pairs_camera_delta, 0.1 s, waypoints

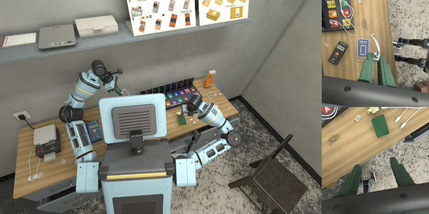R 186 51 1160, -9 39 92, 99 -1 10, 56. L -254 -89 1006, 36 56 75, 7 78 -62, 10. Base. Camera 2036, 6 -62 -78

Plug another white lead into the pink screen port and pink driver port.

R: position x=+0 y=+1 z=+0 | L: position x=+1 y=+0 z=+0 rotation rx=+0.0 ry=-0.2 rz=-0.3 grip=-10 | base forward=+2 left=-8 turn_left=+0.1
